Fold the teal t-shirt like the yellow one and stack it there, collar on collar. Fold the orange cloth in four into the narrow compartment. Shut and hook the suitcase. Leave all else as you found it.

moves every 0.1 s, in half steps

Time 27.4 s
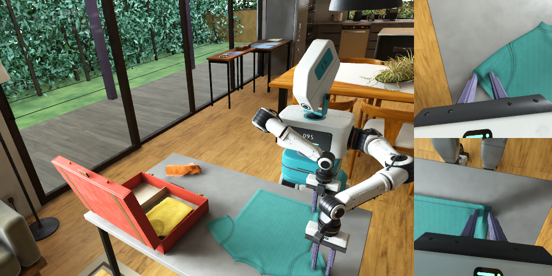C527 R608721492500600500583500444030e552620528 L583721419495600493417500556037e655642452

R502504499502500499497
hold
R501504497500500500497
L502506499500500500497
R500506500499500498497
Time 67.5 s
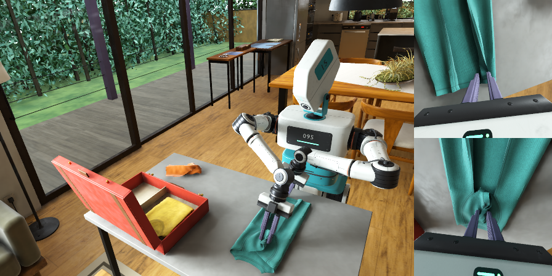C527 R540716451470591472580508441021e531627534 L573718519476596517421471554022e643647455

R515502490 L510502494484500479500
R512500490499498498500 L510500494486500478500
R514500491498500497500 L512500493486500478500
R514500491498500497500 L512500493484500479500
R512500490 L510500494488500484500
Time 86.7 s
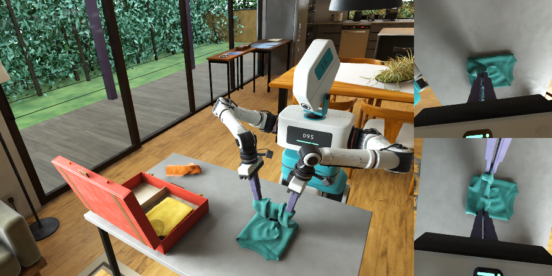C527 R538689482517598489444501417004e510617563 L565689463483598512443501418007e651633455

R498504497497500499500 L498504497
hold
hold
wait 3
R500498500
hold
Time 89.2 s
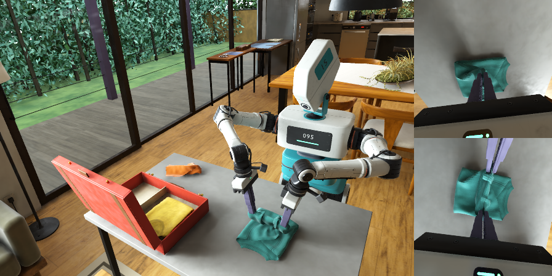C527 R531699473517598488444500417004e510624556 L558699453484598512443501418007e644639456

R478532476 L476532477
R479532478 L479530478
R480530479 L482530478
R483528480 L483530480
R487526482 L485528484
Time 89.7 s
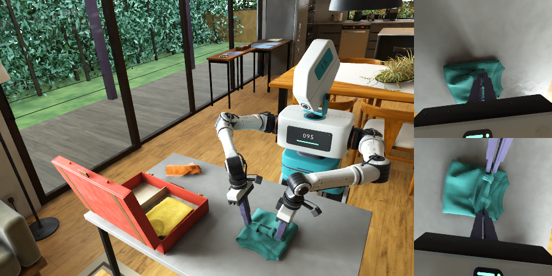C527 R525708467517598488444500417004e511631550 L552708447484598512443501418007e637644458

R486524485 L486522485
R491520489 L491518489498498501500
R495514492 L495514492
R498508497 L498508497
hold
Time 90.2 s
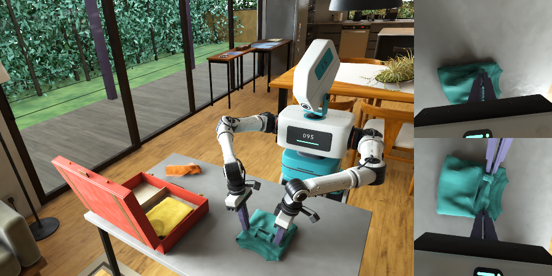C527 R524712465517598488444500417004e512634547 L550712445483598511444500417007e634647459

L500500500
hold
R499500498
R499506498502500499500 L502506496
R499512498 L505512492501502502500
R498514497 L506516491
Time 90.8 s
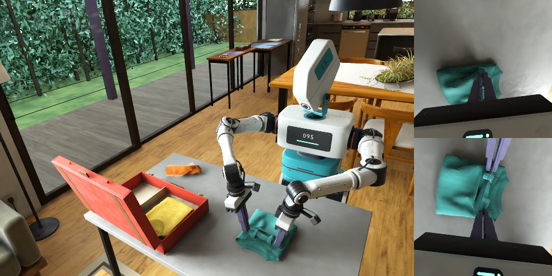C527 R523713464517598489444500417004e512635546 L551714444482598512443500418007e635647458

R498512497 L506514494
R499508498
hold
hold
hold
R501500502500500500522e503492501 L501500497501498497520
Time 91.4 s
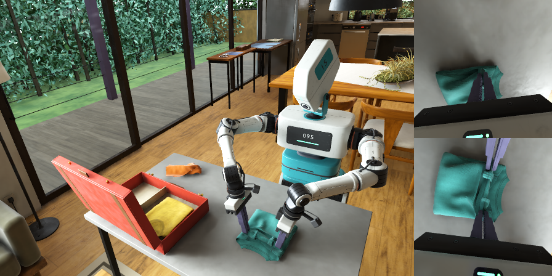C527 R523715464517598489444500417004e513636546 L552715444482598512443500418007e635648458

hold
L500500500
hold
R502502499
hold
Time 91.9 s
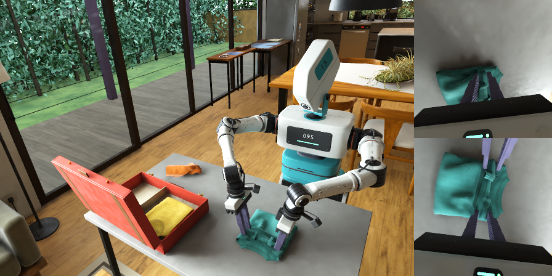C527 R523715464517598489444500417026e513635546 L552715443483598512444501417027e635648458

R496502493497500502500 L494502494497500502500
R490502488495500503500 L490502488495500503500
R489500486495500503500 L490502488495500503500
R490500485493500504500 L491502486495500503500
R489500486493500504500 L490500485493500504500
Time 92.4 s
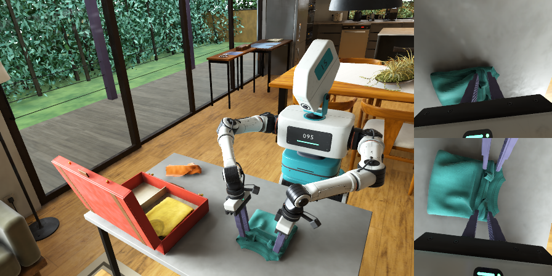C527 R521715461515598484444495417026e513636546 L550715441481598508444496417027e634649459

R489500486495500503500 L488500484493500504500
R490500485495500503500 L489500486493500504500
R490500485493500504500 L490500485495500503500
R489500486494500506500 L490500485496500505500
R489500486496500505500 L489500486494500506500
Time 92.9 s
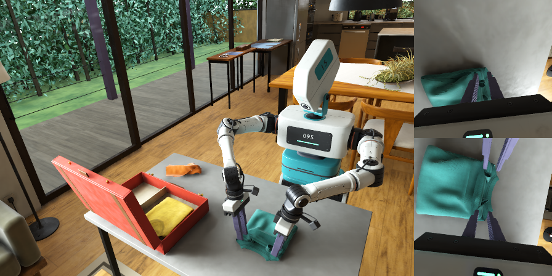C527 R518715457511597479444489418026e513636545 L547715436477597503444489418027e633649459

R490500485495500503500 L490500485493500504500
R490500485493500504500 L490500485495500503500
R489500486493500504500 L489500486495500503500
R489500486493500504500 L489500486493500504500
R488500484493500504500 L490500485493500504500
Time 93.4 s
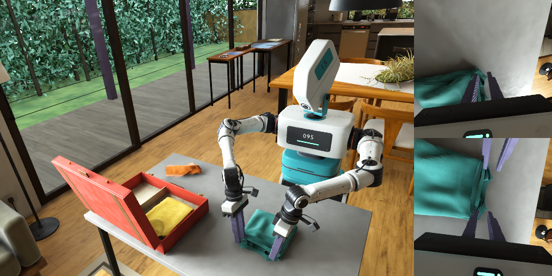C527 R516715453507596474445482419026e514637545 L544715432474596497445483418027e633649459

R490498488495500503500 L490498485495500503500
R492488491495500503500 L494488490495500503500
R493474497 L501474494
R495452510 L512454497497500502500e519468493
R497438521 L521438503
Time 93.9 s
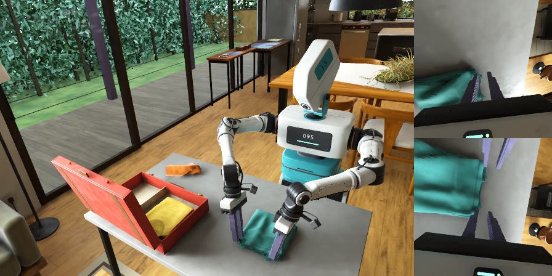C527 R513709452505595470445478419026e513634546 L544710430471596493445478419027e634645459

R502432537502500499500 L532432513503500498500
R505434546507500496500 L540434522508500495500
R508442550510500494500 L544442524510500494500
R508456547510500494500e498470523 L542454521510500494500
R505476527507500496500 L526476512507500496500
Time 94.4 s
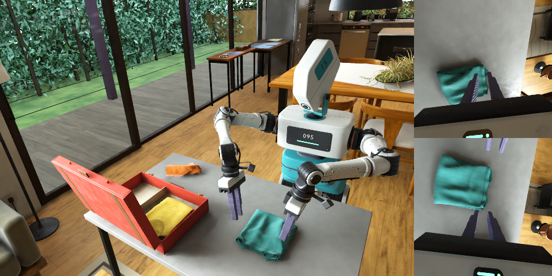C527 R514693464509597476444484418026e511624555 L554693435475597499445485418027e643636457

R501492509 L509494506503500498500
L500502500
hold
R500500500502500499514 L499500503500500500540
R495500510 L498504508501500497540
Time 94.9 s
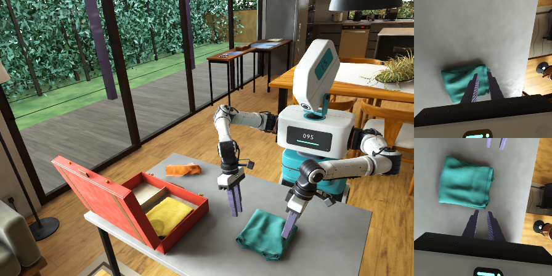C527 R515692465510597477444486418026e511624555 L555692436475597500445486418027e643636457

R489498524501500497500 L496508517500500496540
R480496539501500497500 L495514529500500493540
R477496550502500496500 L493516538499500491540
R475494554503500493500 L491518539499500491540
R475494554503500493500 L491518539499500491540
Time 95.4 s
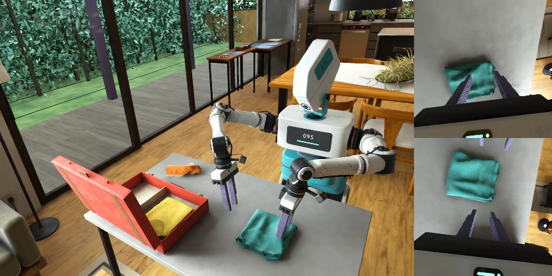C527 R509691476513597479444489418040e505624565 L553696444482598500444490418067e639636458

R474494552504500495500 L492518540501500490540
R475494554504500495500 L494518539501498490540
R476496555506498494500 L493518538501498490540
R477498554510498494500 L491518539499500491537
R483500544510500494500e496498517 L492520536499500491500
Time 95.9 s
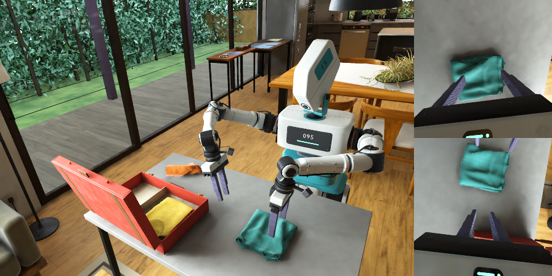C527 R502689491518597483444496417040e501625576 L551701455491600500444495417115e632636462

R489500531507500496500 L492524533499500491500
R493500516503500498500 L492530529500500493500
L492536524501500494500
L491536522501500494500
L491536522500500496500
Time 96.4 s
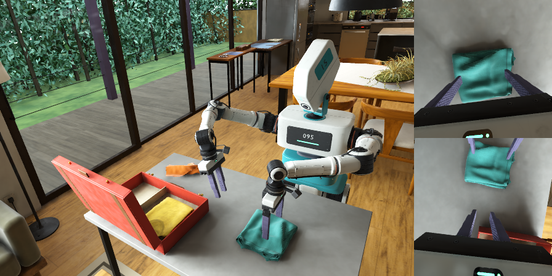C527 R500690495520597487444500417040e500625578 L549709462498600500444499417128e625640466

L493538516500500496500
L496540509
L498532504
R500500500 L499524503
L500512500
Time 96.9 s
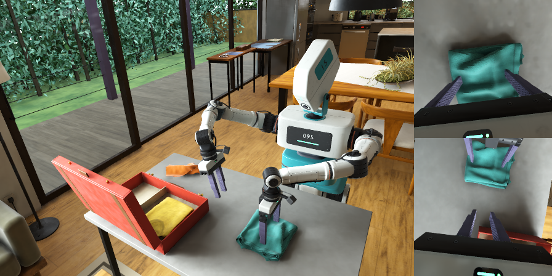C527 R500690495520597487444500417040e500625578 L548718465500600500444500417128e622644467

hold
hold
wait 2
L500502500
L500504500
hold
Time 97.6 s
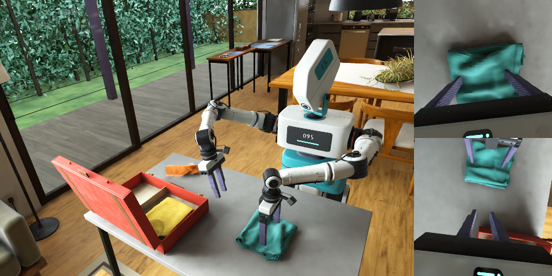C527 R500690495520597487444500417040e500625578 L548719465500600500444500417128e622645466

L500502500
L501504502
hold
L500504500
L500504500
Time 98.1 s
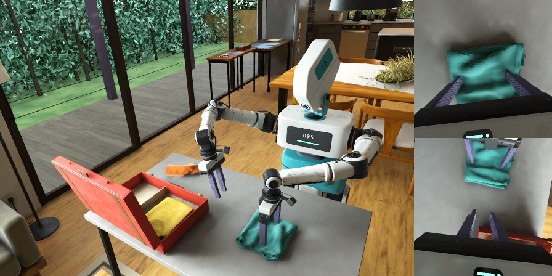C527 R500690495520597487444500417040e500625578 L548720465500600500444500417128e622645466

L500504500
hold
hold
L500504500
hold
L500502500
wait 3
L501502502500494500500
L501502502500484500500
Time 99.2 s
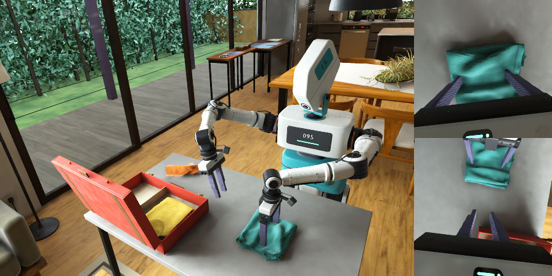C527 R500690495520597487444500417040e500625578 L548720465500600500447500415128e623645466

L502502503500474500500
L503502505500468500500
L503502505500466500500
L502502503500466500500
L504502502500466500500
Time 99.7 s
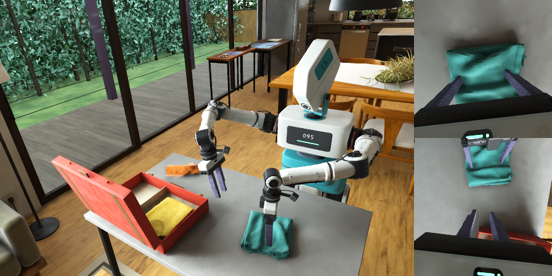C527 R500690495520597487444500417040e500625578 L548720466500600500473500404128e623645466

L505502504500464500500
L505502504500464500500
L505502504500464500500
L504502502500464500500
L502502503500466500500
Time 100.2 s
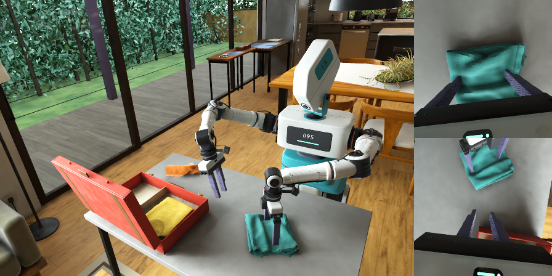C527 R500689495520597487444500417040e500625578 L550720468500600500506500400128e624644465

L502502503500466500500
L503502505500464500500
L503502505500464500500
L503502505500466500500
L504504502500472500500
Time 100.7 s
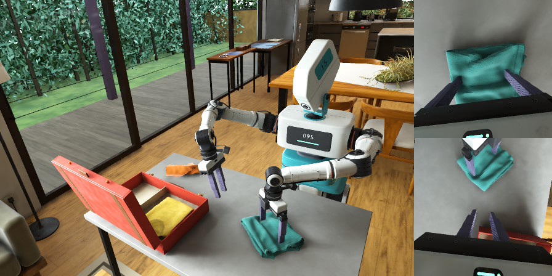C527 R500690495520597487444500417040e500625578 L550720469500600500537500407128e625643465

L503504501500480500500
hold
L500502500500496500500
hold
hold
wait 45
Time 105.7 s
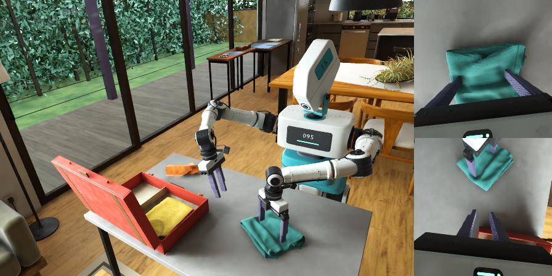C527 R500689495520597487444500417040e500625578 L550720469500600500543500410128e625642465

L501502502500492500500
L504502502500482500500
L505502504500472500500
L505502504500466500500
L503502505500464500500
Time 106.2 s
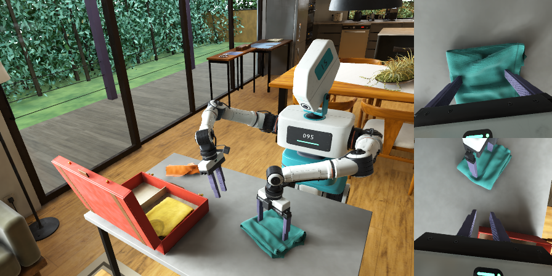C527 R500689495520597487444500417040e500625578 L551720470500600500559500419128e626642465

L503502505500462500500
L505502504500462500500
L505502504500462500500
L505502504500462500500
L503504505500462500500
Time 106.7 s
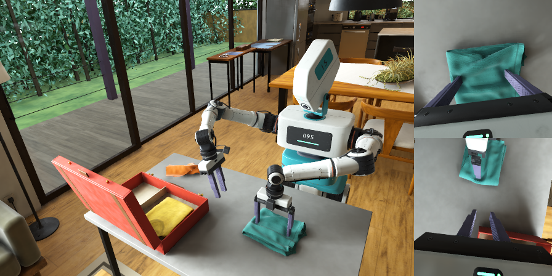C527 R500690495520597487444500417040e500625578 L552720472500600500583500444128e626640465

L503504505500462500500e498488504
L505502504502462499500
L505502504500462500500
L505504504500462500500
L504502507500462500500
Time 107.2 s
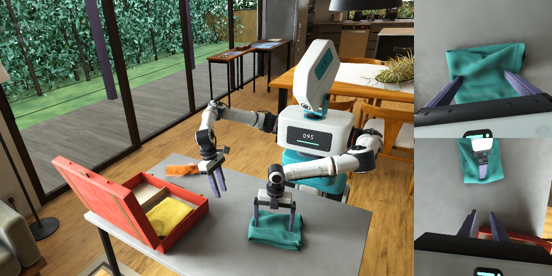C527 R500689495520597487444500417040e500625578 L553720473500600500597500476128e627638465

L504502507500462500500
L505502504500462500500
L505502504500462500500
L505502504500462500500
L505502504500462500500
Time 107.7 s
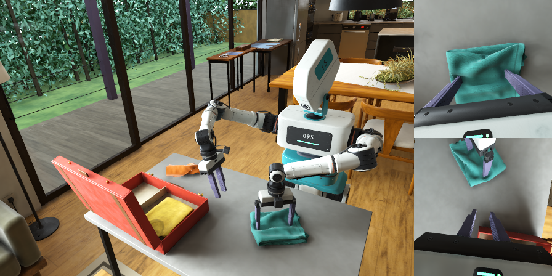C527 R500689495520597487444500417040e500625578 L554720475500600500599500512128e627636465

L503504505502462499500
L504502507502462499500
L504502507499462498500
L505502504499462498500
L505502504500462500500
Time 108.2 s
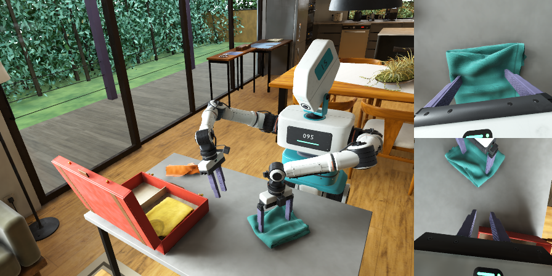C527 R500689495520597487444500417040e500625578 L555720476500600500589500545128e627634466

L505504504500462500500
L505502504500462500500
L504502507500462500500
L503502505500462500500
L503502505500464500500
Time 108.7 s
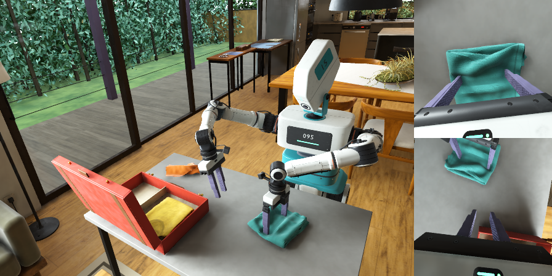C527 R500690495520597487444500417040e500625578 L556720478500600500568500573128e628632466

L505504504500470500500
L504502502500478500500
L501502502
hold
hold
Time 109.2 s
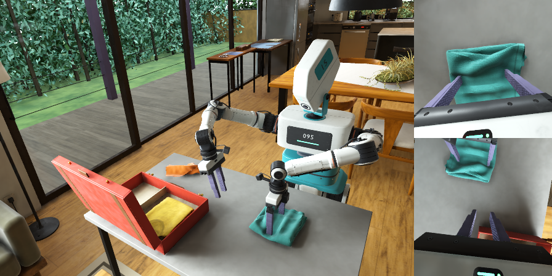C527 R500689495520597487444500417040e500625578 L557720478500600500556500583128e628631466

hold
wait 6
L500482500
L499460498
L500450496
L500454496
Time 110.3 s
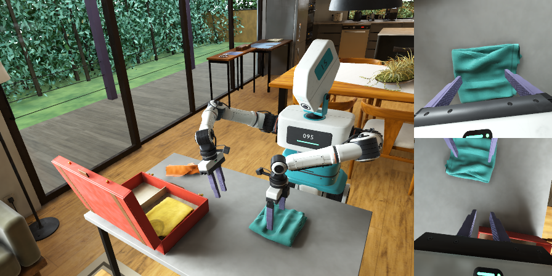C527 R500690495520597487444500417040e500625578 L557712478500600500555500583128e629628467

L499472498
hold
hold
hold
R510504494503500501500 L502500492502502499494
R520508487506500501500 L504498483
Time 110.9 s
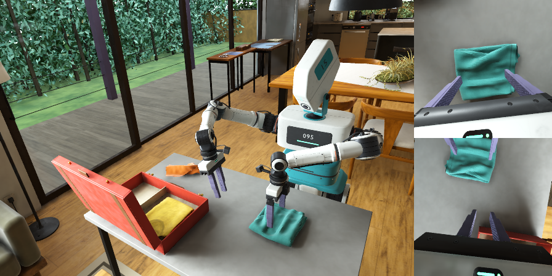C527 R501690494520597487444501417040e500625577 L557710477500600500556500583128e629626467

R531514478507500503500 L506496472504500500494
R539520471508500502500 L509496466504500500494
R540526470507500500500 L509496461504500500500
R539530471506500501500 L509496461504500500494
R538530474506500501500 L507494462503500498500
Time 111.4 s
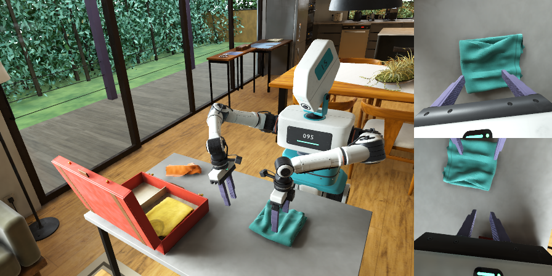C527 R511696487518598494444506417040e504625566 L559708468501600505556496583111e633628464

R539528471506500501500 L507494462503502498494
R539530471507500500500 L508496464504502500500
R539530471507500500500e524506452 L508498464506500498494
R539532471506500501500 L504506465506500498500
R537532472506500501500 L501514464505500497494
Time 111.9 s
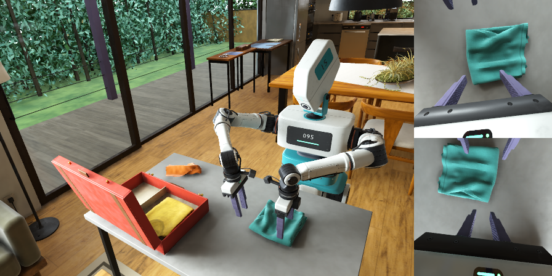C527 R522704479517598501444510418040e510627554 L561708458502599510557491582099e633632462

R537532472504500500500 L499518465505500497500
R536530470504500500500 L499518468506500498494
R530526476 L500514474
R521518484502500499500 L500508481502500499494
R509510492 L499504491
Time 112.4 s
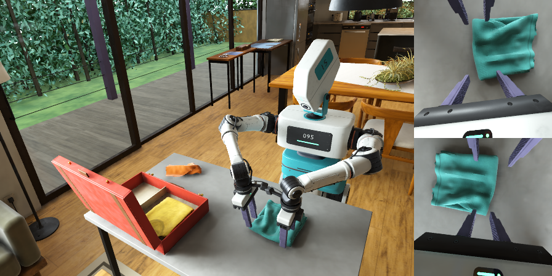C527 R531712473518598505444514418040e516632544 L561712450504599514556486581081e630638463

L499502498500498500494
R500500500
L500500500500500500494
hold
L500500500500500500494
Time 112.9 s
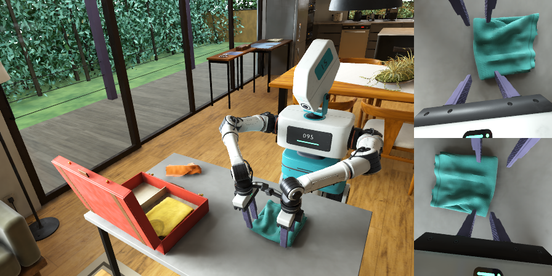C527 R531712473518598505444514418040e516633544 L561712450504599515556486582069e630638463

hold
L500500500500500500494
hold
L500500500500500500494
hold
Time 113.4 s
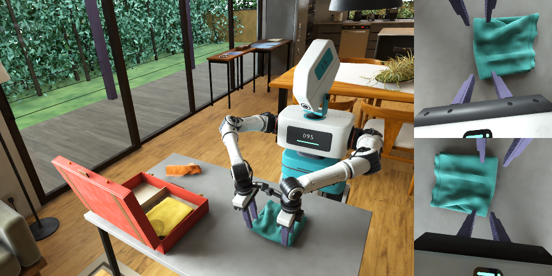C527 R531712473518598505444514418040e516632544 L561712450504599515556486582051e630638463

L500500500500500500494
hold
L500500500500500500495
R503504501 L501504502
R506508501500498500500 L503508501
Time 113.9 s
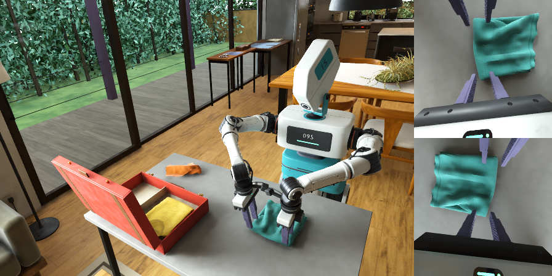C527 R531712473518598505444514418040e516633544 L561712450504599515556486582040e630638463

R507512503 L503510501
R507512503 L502512503
R504514502 L502514503
R504514502 L504514502
R501514502 L501514502
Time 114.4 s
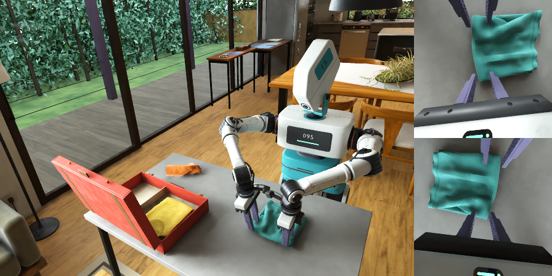C527 R533716473518598505445514418040e516634543 L562716451504599515556486582040e631639462

R500514500 L500514500
R500512500 L500514500
R500508500 L500512500
R500504500
hold
